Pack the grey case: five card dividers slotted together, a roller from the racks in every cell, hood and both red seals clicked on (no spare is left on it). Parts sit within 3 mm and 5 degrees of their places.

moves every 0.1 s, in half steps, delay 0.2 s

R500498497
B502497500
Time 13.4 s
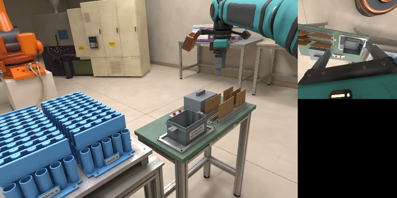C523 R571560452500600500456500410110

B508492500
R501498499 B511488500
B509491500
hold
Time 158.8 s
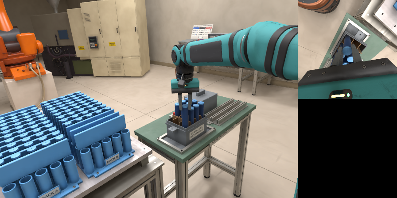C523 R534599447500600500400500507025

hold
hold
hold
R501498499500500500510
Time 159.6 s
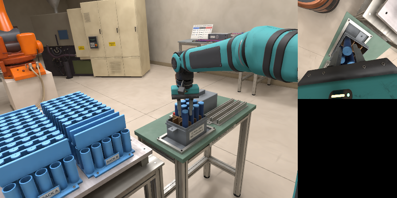C523 R534604447500600500400500507035

R501476496
R500452497
R490420499
R477406501500498500500
R448416504500488500500
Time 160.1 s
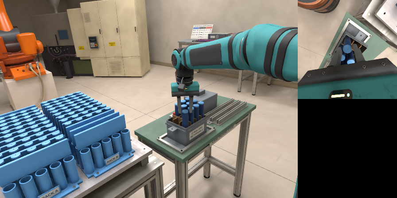C523 R534599447500600500400500507035

R418442506499476501500
R391472509499468501500
R377490509499466501500
R372500510501466501500
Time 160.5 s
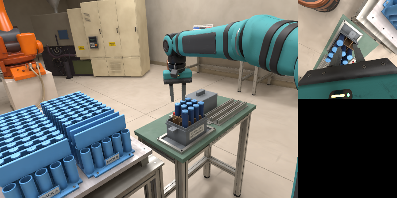C523 R524586448500600500400500498035

R370502508501466501500
R370504511501466501500
R370504511499466501500
R370504511499466501500
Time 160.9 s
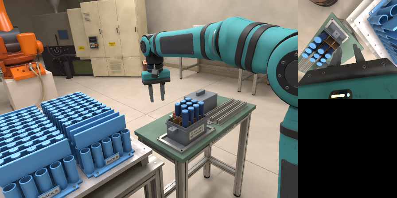C523 R502586450500600501403501478035

R370504511499466501500
R370502511500466503500
R370504511500466503500
R372502510500466503500
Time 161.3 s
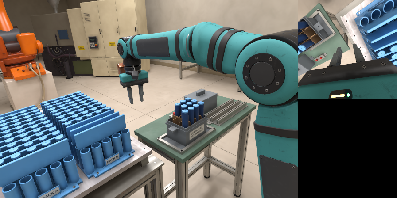C523 R479587452500600500409500458035

R374504510500468500500
R393502507500472500500
R418502506500478500500
R453498501
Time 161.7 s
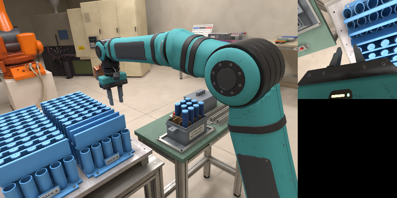C523 R457588455500600500420500441035

hold
hold
hold
hold
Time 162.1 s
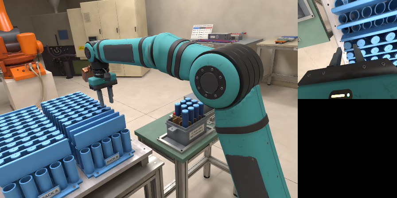C523 R449588455500600500424500435035

R499516499
R499534499
R499548499
R501546499
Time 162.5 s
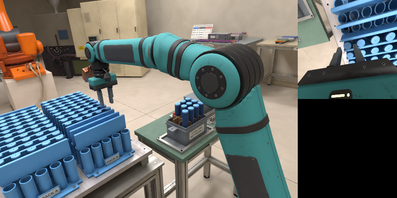C523 R448590455500600500424500435035

R503530497
hold
hold
R500496497500500500464
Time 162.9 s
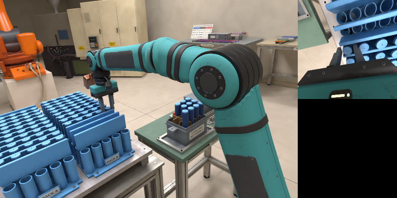C523 R448597455500600500424500435035

hold
hold
hold
R501494499
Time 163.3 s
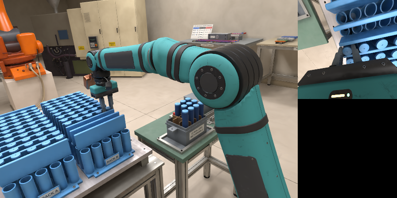C523 R448597455500600500424500435025

R501472499
R501444499
R501406496
R501380496
R501362496
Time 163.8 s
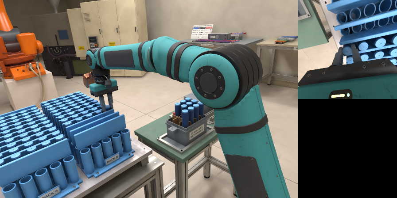C523 R448594456500600500424500435025

R501358499
R501358499
R506362497
R517384496500504500500
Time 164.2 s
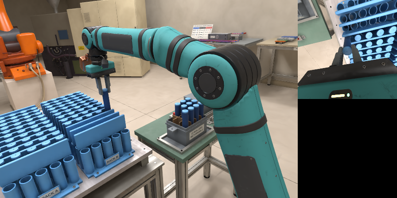C523 R448572455500600500424500435025

R538414497500510500500
R572458496500520500500
R602494496500530500500
R624520495500536500500
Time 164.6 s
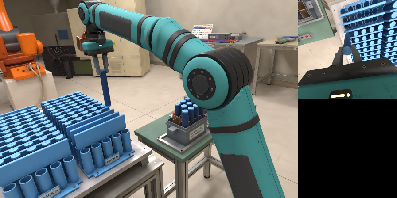C523 R451552455500600500423500436025

R633530494500536500500
R636534494500536500500
R636534494501536499500
R634534496501536499500
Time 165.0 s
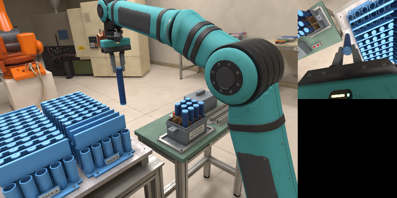C523 R470553455499600499412499453025

R634536496501536499500
R636536494501536499500
R636536494501538499500
R636538494501538499500
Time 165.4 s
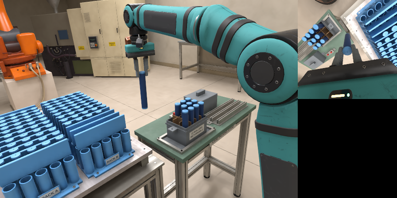C523 R493560455499600499404499473025

R629540496501536499500
R609542497501530499500
R582538497501524499500
R547526497
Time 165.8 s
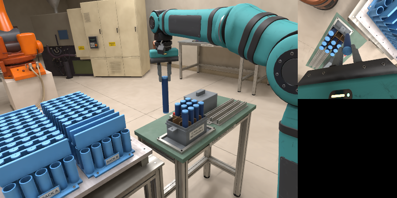C523 R517567454499600500400499496025

R521510498501506499500
hold
hold
hold
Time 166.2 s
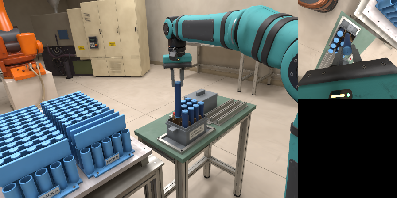C523 R527573454499600500400499506025

R501514496
R504536496
R504566496
R503588497
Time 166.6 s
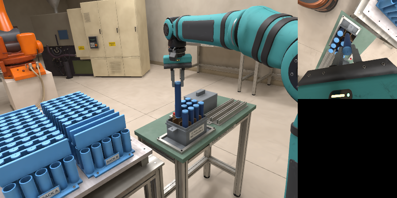C523 R528574454500600501400500507025

R500600497
R500600497
R500586497
R501568499
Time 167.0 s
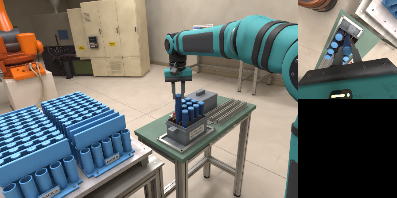C523 R528589454500600501400500507025

R501550499
R503536497
R501520496
hold
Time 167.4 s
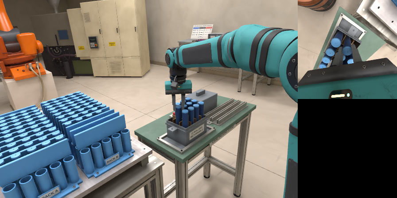C523 R528602454500600501400500507025

hold
hold
R501498499500500500510
hold
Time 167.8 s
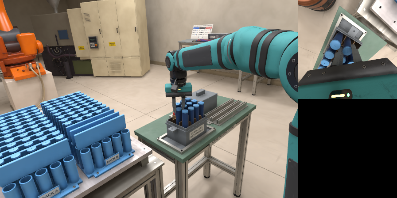C523 R528604454500600501400500507025

hold
hold
R500492497
R500474497
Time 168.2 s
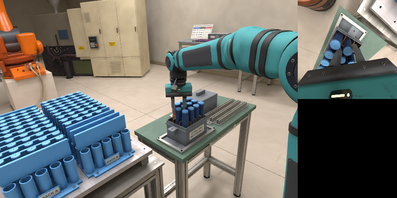C523 R528604454500600501400500507035

R497450497
R490420496
R477404495
R446416494500488500500
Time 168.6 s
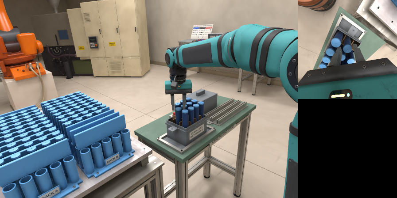C523 R528599454500600501400500507035

R415444492500476500500
R386474491499466499500
R374492490500466500500
R368500490499466501500
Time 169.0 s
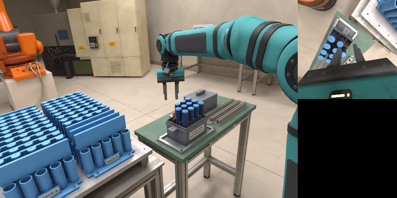C523 R517586453500600501400500498035

R366504489499466501500
R366502489499466501500
R368504487500466500500
R368502487500466500500
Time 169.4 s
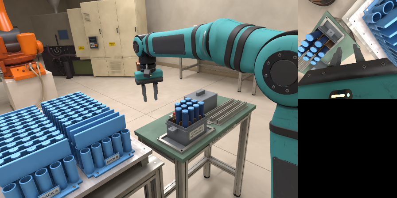C523 R495586452500600500403500477035

R368504487499466501500
R366504489499466501500
R368504490500468503500
R368504490500468503500
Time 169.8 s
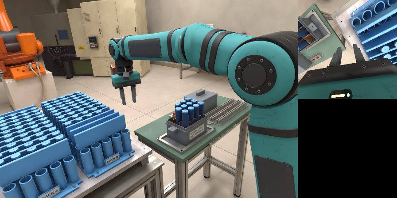C523 R471587450501600500409501458035

R374502490499468501500
R391502492499472501500
R415502492500478500500
R452500494
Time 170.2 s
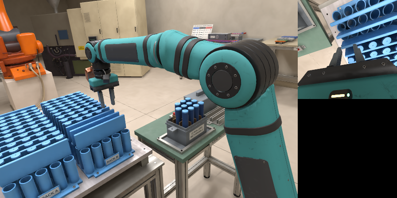C523 R449588449501600500419500441035

R480498495501494501500
hold
hold
hold
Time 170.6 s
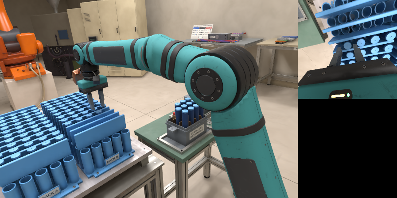C523 R440588448501600500424501435035

R499516499
R499532499
R499548499
R500548497
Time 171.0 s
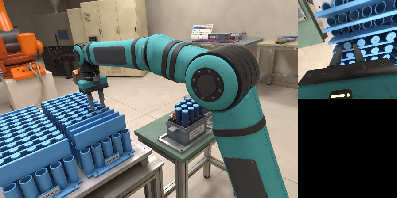C523 R440590448500600500424500435035

R501532496
R501514496
hold
R500496497500500500464
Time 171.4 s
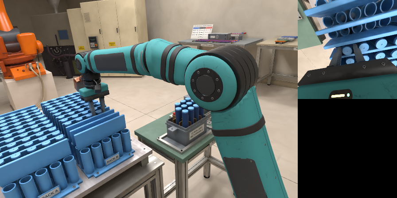C523 R440598448500600500424500435035

hold
hold
hold
R501492499
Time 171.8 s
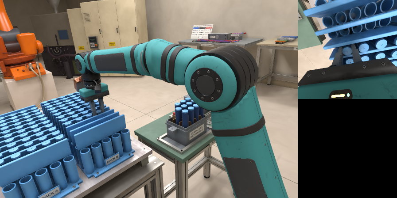C523 R440597448500600500424500435025

R501472499
R501444499
R501406496
R501378496
R501362496
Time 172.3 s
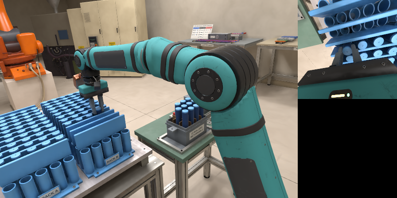C523 R440592448500600500424500435025

R501358499
R501358499
R507362498
R526384502500506500500
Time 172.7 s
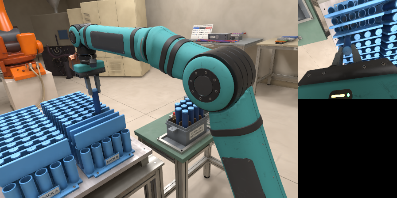C523 R440569448500600500424500435025

R553414505500514500500
R590456512500524500500
R618488516500530500500
R632512518500534500500
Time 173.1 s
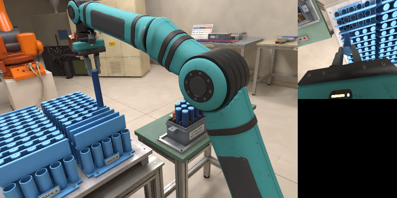C523 R445550449500600500421500439025

R637522520500536500500
R635530518500536500500
R635536518501536499500
R635538518501536499500
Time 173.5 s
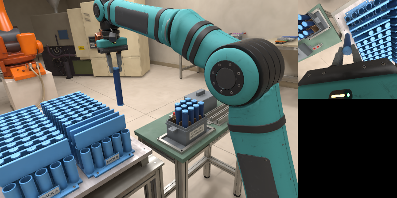C523 R467552453499600500410499456025

R635540518501536499500
R634540520501536499500
R632542518501536499500
R631544517501536499500
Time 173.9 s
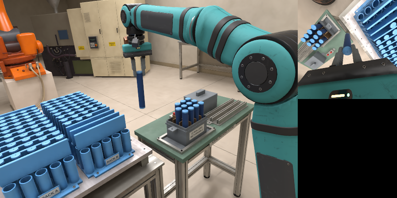C523 R491560456499600500403499477025

R625546517501536499500
R607544514501530499500
R581540512500524497500
R547526505500514497500
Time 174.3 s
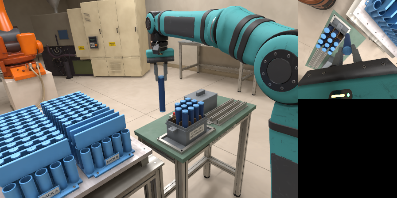C523 R513568460499600500400499499025

hold
hold
hold
hold
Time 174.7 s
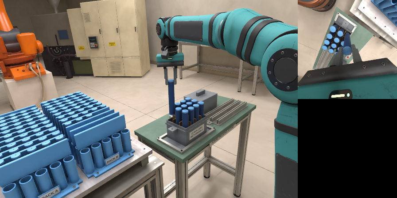C523 R521573461500600500400500507025

R503516497
R504538498
R504568498
R503586500
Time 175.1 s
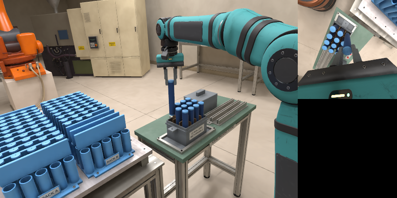C523 R521574461500600500400500507025

R501600499
R500600497
R501586496
R501568496
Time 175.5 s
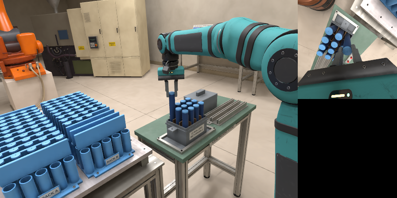C523 R521590462500600500400500507025

R503548497
R501536499
R501520499
R500510497
